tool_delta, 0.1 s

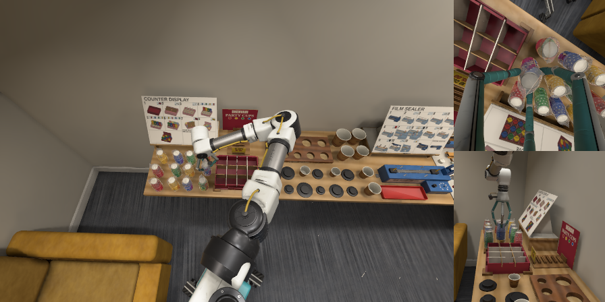R -119 1066 526, 0 100 0, -100 0 4, 40, tips 0 -26 198, 23 14 199, -23 14 199. Base. Head -59 60. Camera 1213, 0 86 50, 100 0 0

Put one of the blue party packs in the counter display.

R485447486502498500485t500510498i487492496m513492496 B500500500
